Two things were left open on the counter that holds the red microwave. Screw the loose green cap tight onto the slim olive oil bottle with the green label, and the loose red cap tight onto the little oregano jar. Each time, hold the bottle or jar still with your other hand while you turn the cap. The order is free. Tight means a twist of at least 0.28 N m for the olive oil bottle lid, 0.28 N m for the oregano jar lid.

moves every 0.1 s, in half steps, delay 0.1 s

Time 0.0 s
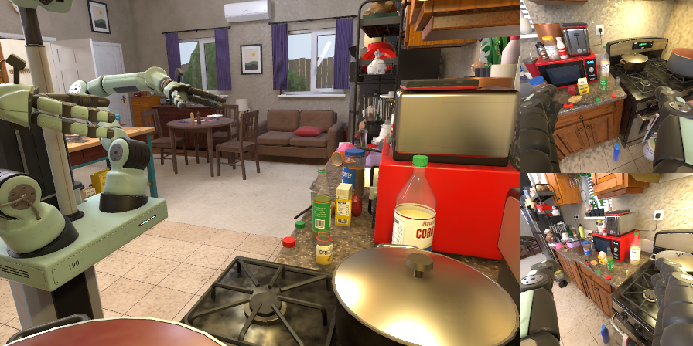C516 R419516426588519544542517411152t500408677i515590678m485590678e295559368 L447525559573531439438495422152t500592677i515409678m485409678e311516623

hold
R500494500 L500494500
R500482500e500482500 L500482500e500482500
R500464500e500464500 L500464500e500464500
R500452500e500452500 L500452500e500454500
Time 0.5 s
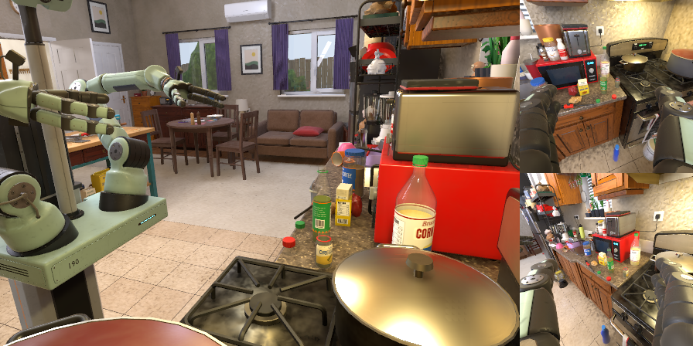C516 R419513426588519544542517411152t500408677i515590678m485590678e295558368 L447522559573531439438495422152t500592677i515409678m485409678e311515623

R500448500e500450500 L500450500e501454497
R500452500e500452500 L500452500e501456497
R500460500e500460500 L500460500e500460500
R500474500e497470499 L501472502e500464504
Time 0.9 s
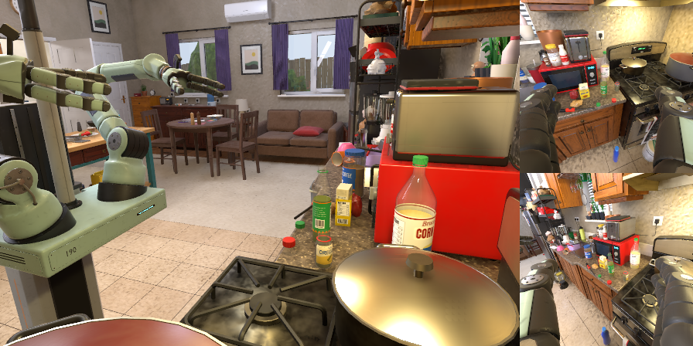C516 R419503426588519544542517411152t500408677i515590678m485590678e295547368 L447511559573531439438495422152t500592677i515409678m485409678e311505623

hold
R500498500
hold
hold
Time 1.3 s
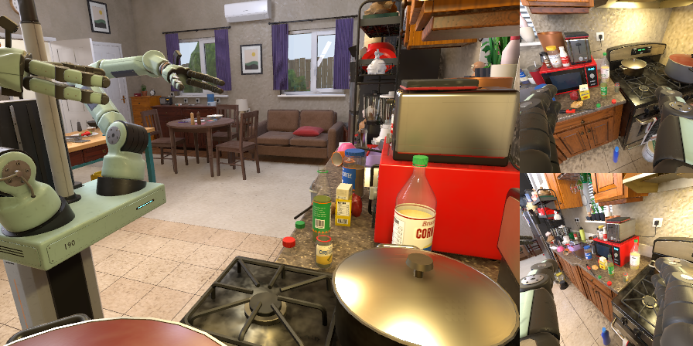C516 R419501426588519544542517411152t500408677i515590678m485590678e294543368 L447509559573531439437495422152t500592677i515409678m485409678e311500623

hold
hold
Re482484509
Re466470518
Re467468520
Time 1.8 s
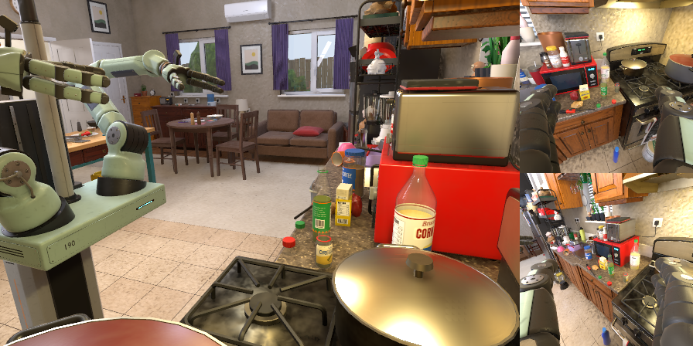C516 R419501426588519544542517411152t500408677i515590678m485590678e293542369 L447509559573531439438495422152t500592677i515409678m485409678e311500623

Re470468521
Re468468522 L494498502
R487494512499500498500 L489498509
R489496505
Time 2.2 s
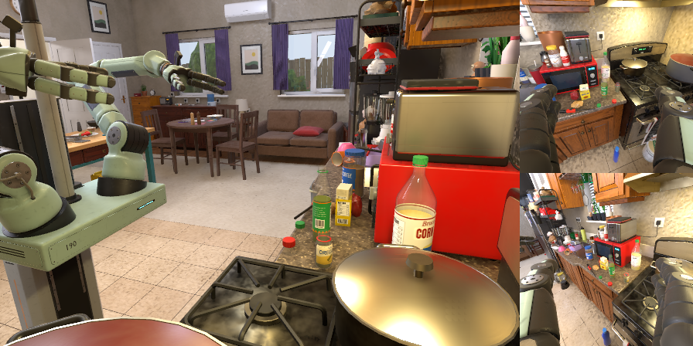C516 R421501427587519546543517411152t500408677i515590678m485590678e290537371 L447510559573531439438495422152t500592677i515409678m485409678e310501623

L492494508
hold
R487496501
R490494508499500498500
Re508508494
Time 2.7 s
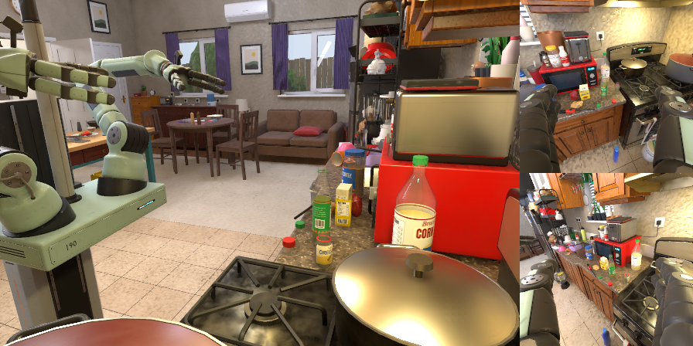C516 R421501427587519546543517411152t500408677i515590678m485590678e290538371 L448510559573531439438495422152t500592677i515409678m485409678e310500623

R489496505e514514492
R491498499e514516492
R498498494e512510493
R502498499e511500495
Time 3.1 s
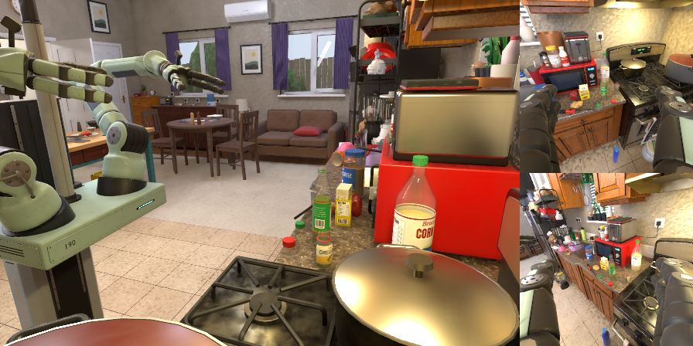C516 R419501428587519545543517411152t500408677i515590678m485590678e291540370 L447509559573531439437495422152t500592677i515409678m485409678e311501624

R507500506e507498497
R507500506 L502500504
R499500498
E489500
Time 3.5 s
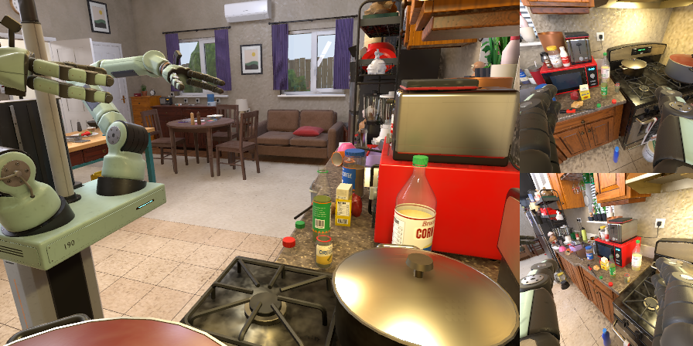C516 R419500428587519546543517411152t500408677i515590678m485590678e293540369 L447509560573531439438495422152t500592677i515409678m485409678e310501623

R497500499 E468500
E438501
L500500500 E408501
R496500497 E381502
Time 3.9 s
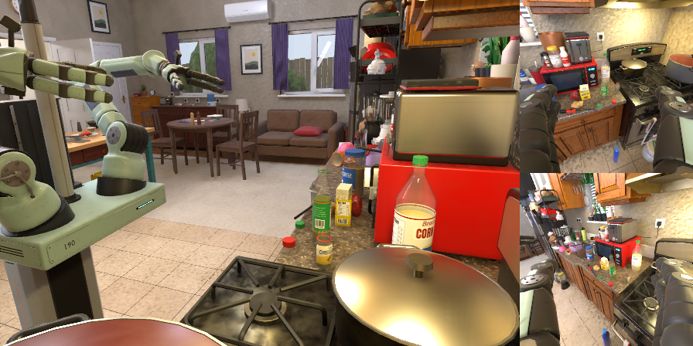C516 R419500428587519546543517411152t500408677i515590678m485590678e292540369 L447509560573531439438495422152t500592677i515409678m485409678e310500623

E361502
E349502
R502500501 E346502
E352502
